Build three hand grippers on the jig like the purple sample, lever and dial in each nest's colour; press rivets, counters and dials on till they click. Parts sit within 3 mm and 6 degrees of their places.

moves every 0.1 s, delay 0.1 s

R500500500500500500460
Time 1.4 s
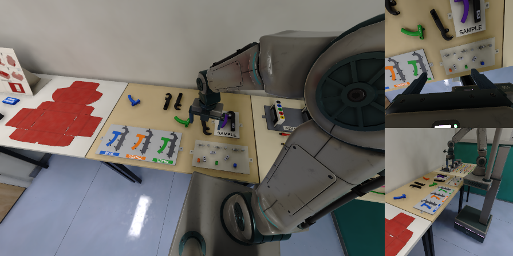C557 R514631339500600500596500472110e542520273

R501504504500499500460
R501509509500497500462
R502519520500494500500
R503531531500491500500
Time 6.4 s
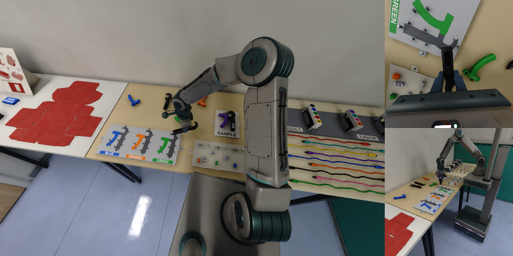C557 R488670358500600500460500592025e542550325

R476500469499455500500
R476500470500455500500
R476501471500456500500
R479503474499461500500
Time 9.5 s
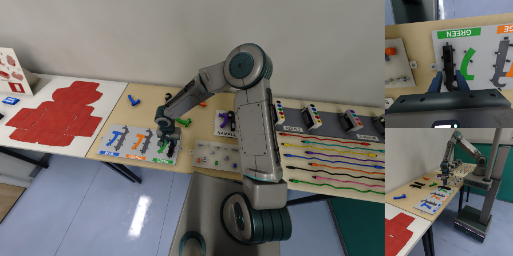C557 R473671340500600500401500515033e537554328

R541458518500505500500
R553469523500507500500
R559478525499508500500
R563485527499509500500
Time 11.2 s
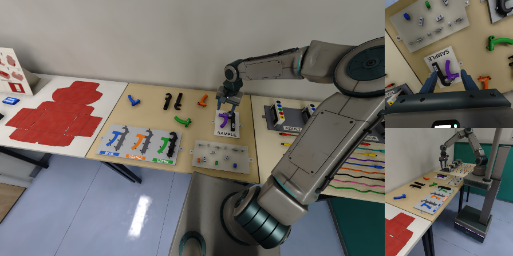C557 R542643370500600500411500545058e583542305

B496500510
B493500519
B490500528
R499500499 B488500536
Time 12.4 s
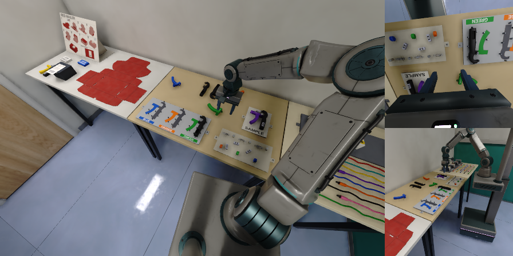C557 R542643370500600500411500545058e583542305

B470498581
B469497584
B469497586
B469497587
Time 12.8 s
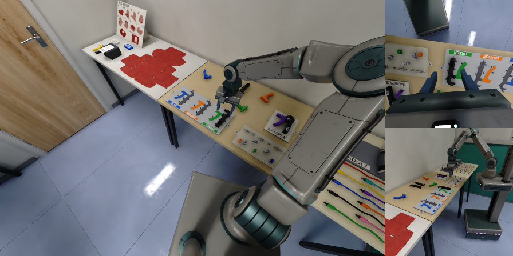C557 R542643370501600500411501545058e583542305

B469497585
B469497585
B469497583
B470497581
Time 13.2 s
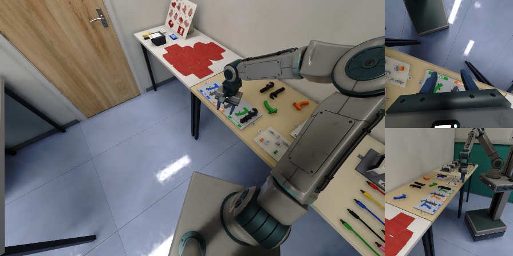C557 R542643370501600500411501545058e583542305

B471497578
B473497574
B474498570
B476498565
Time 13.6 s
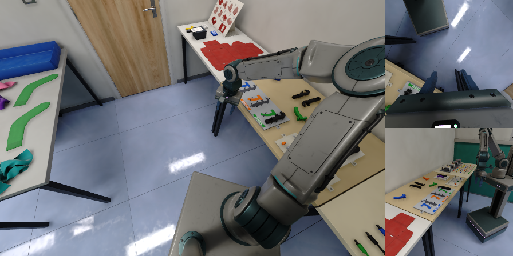C557 R542643370501600500411501545058e583542305

B478498561
B480498556
B482498549
R501500500 B484498542
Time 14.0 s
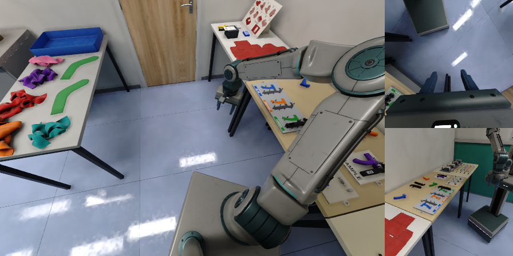C557 R542643370501600500411501545058e583542305

B487499536
B490499529
R501500500 B493499522
B495499515
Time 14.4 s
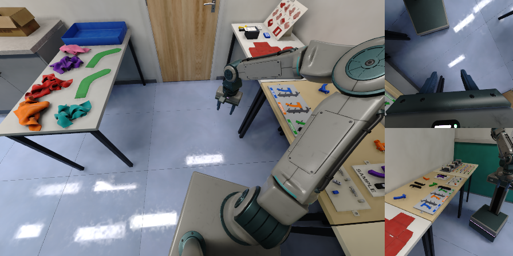C557 R542643370501600500411501545058e583542306

R501500500 B498499508
B504499504
R501500501 B512499504
B522499507
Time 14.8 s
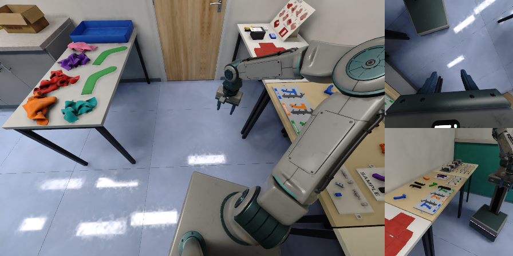C557 R542643370501600500411500545058e583542306

B531499512
B539500517
B547501520
B554501521
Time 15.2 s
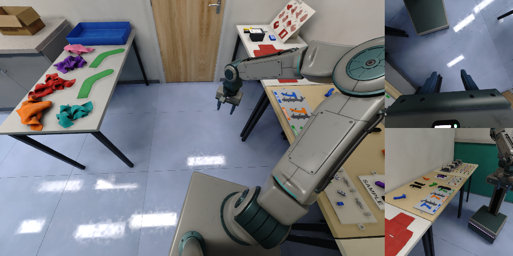C557 R542643370500600500411500545058e583542305

B560502520
B564502520
B568502520
B571502518
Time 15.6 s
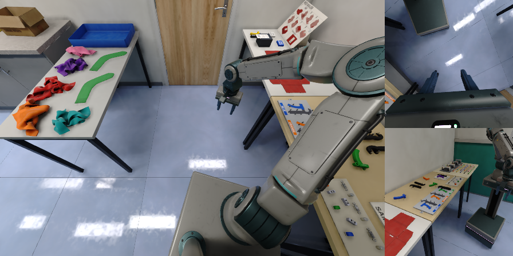C557 R542643370500600500411500545058e583542305

B572503519
B572503519
B571503516
B568502513
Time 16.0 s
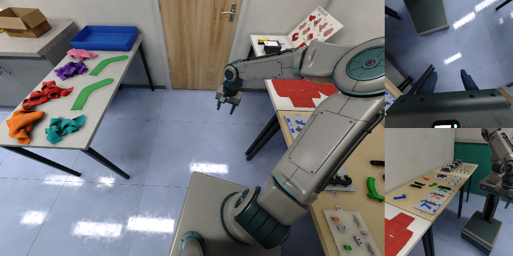C557 R542643370500600500411500545058e583542305

B564502511
B559502510
B553502509
B545502507
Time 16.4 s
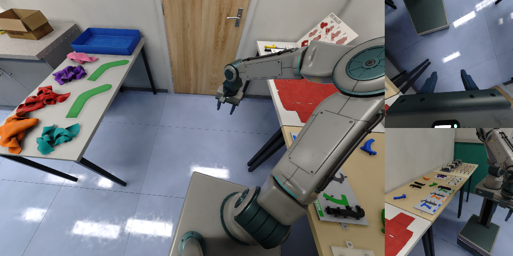C557 R542643370500600500411500545058e583542305

B537502505
B529501503
B521501500
B511501499
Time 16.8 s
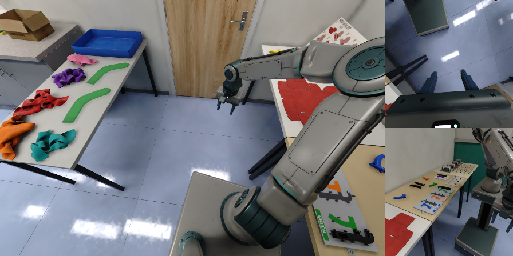C557 R542643370500600500411501545058e583542305

B503501498
B501501493
B502501486
B504501476
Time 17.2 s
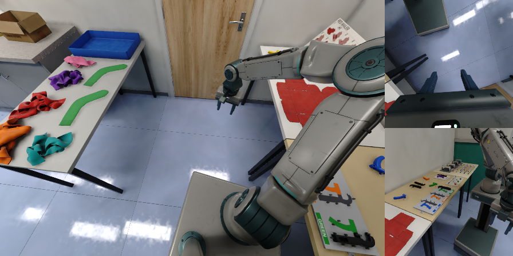C557 R542643370501600500411500545058e583542306

R501500500 B505501466
B507501457
R501500500 B508501449
B509501442
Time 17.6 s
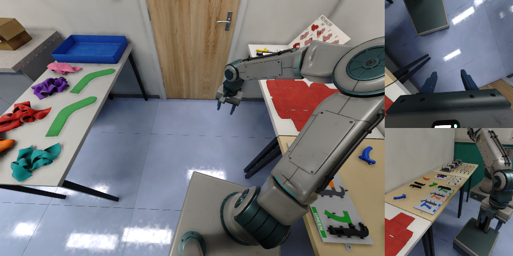C557 R542643370501600500411501545058e583542305

R502500500 B510501434
B511500428
B512500422
R500500500500501501500 B513500417
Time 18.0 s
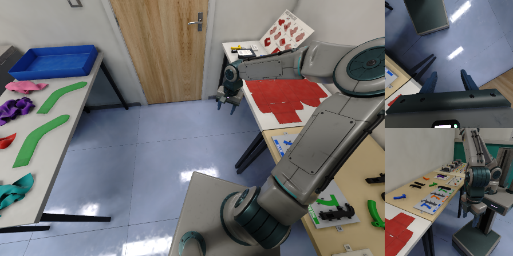C557 R543643370501600500411501545058e583542305

B514500414
R501500500500500500500 B514500410
B514500408
B514500407
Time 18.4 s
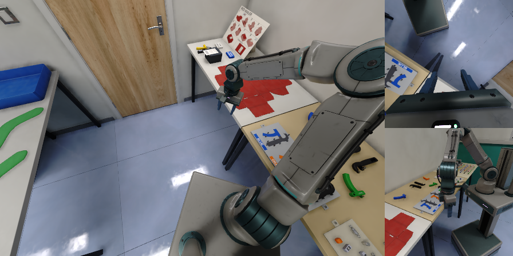C557 R543643370500600500411500546058e583542305

B514500407
B514500408
B514500410
B514500413
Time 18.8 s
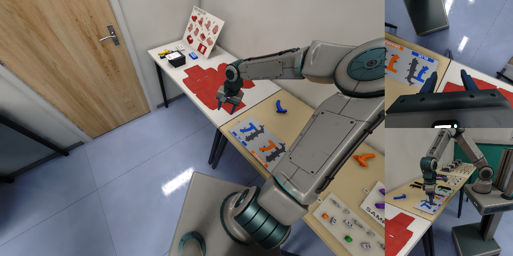C557 R543643370500600500411500546058e583542305

B513500417
B512500422
B511500428
B511500435
